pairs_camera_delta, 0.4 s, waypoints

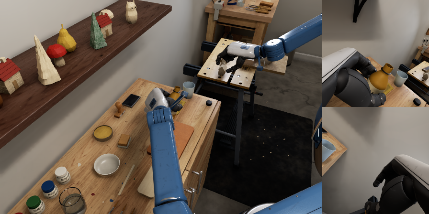R 345 -224 1363, -32 43 85, -79 -62 2, 27, tips 22 32 177, 22 101 178, 9 62 105, -14 57 94, -31 55 85. L 56 -20 1073, 52 10 85, 66 58 -47, 42, tips 23 -36 176, 29 -99 178, 6 -100 178, -17 -97 172, -39 -95 155. Camera 835, 0 -75 -66

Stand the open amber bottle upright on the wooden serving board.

R: position x=+0 y=+0 z=+0 rotation rx=+0.0 ry=+0.1 rz=+0.0 grip=-1 thumb thumb_x=+0 thumb_y=+0 thumb_z=+0 index index_x=+0 index_y=-1 index_z=+0 middle middle_x=+0 middle_y=+0 middle_z=+0 ring ring_x=+0 ring_y=+0 ring_z=+0 little little_x=+1 little_y=+0 little_z=+0 | L: position x=-7 y=+51 z=-42 rotation rx=+10.1 ry=+8.5 rz=-6.8 grip=-15 thumb thumb_x=+5 thumb_y=-53 thumb_z=-22 index index_x=+0 index_y=+30 index_z=-9 middle middle_x=+1 middle_y=+16 middle_z=-6 ring ring_x=+0 ring_y=+4 ring_z=-1 little little_x=+0 little_y=+0 little_z=+0
